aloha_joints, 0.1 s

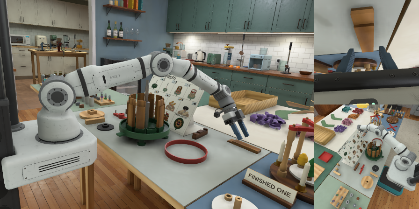R joints 17 68 49 -45 59 -85, 763 -355 51, 1 -64 -77, 100 2 0, 52. Torso joints 409. Base. Camera -151 -797 428, 63 73 -26, 77 -63 7
[0.294, 1.182, 0.856, -0.794, 1.024, -1.479, 0.47, 0.409, 0.000, 0.000, 0.000]

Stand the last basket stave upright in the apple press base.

[0.304, 1.226, 0.828, -0.802, 1.005, -1.473, 0.47, 0.409, 0.000, 0.000, 0.000]
